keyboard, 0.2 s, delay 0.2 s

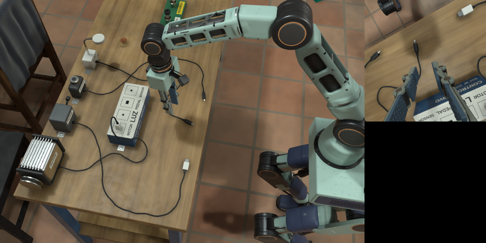R -41 994 682, 13 99 -6, -40 0 -92, 32. Base. Camera 1107, 0 85 53, 100 1 0

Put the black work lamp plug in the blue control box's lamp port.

> d7 f14 w3 k3 e1 l6
